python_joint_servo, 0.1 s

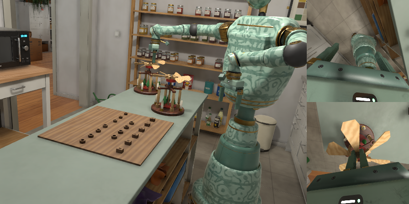R joints 64 86 -66 86 120 -102 -127, 377 -583 228, 0 -1 -100, 36 93 -1, 11. L joints 86 45 -107 134 98 -93 119, 298 163 160, -1 0 -100, 0 -100 0, 110. Torso joints 420. Base. Camera 1131 1084 504, -41 -86 -30, -91 40 10
right.servo_j([1.120, 1.502, -1.157, 1.504, 2.087, -1.773, -2.225])
right.gripper.move(0.011)
left.servo_j([1.493, 0.788, -1.864, 2.332, 1.717, -1.630, 2.083])
left.gripper.move(0.110)
torso.move(0.420)
base.move(0.000, 0.000, 0.000)

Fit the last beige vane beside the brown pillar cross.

right.servo_j([1.117, 1.504, -1.159, 1.514, 2.083, -1.764, -2.220])
right.gripper.move(0.009)
